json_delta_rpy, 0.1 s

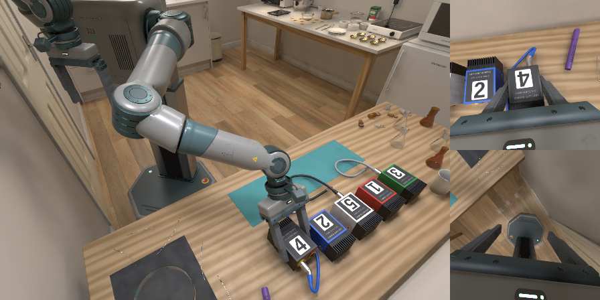R 357 62 307, 0 0 -100, 0 -100 0, 128. L 551 715 33, 35 36 -87, 72 -69 0, 75. Camera 889 624 672, -72 -20 -67, -24 97 -4

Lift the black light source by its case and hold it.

{"left": {"grip": 0.51}}
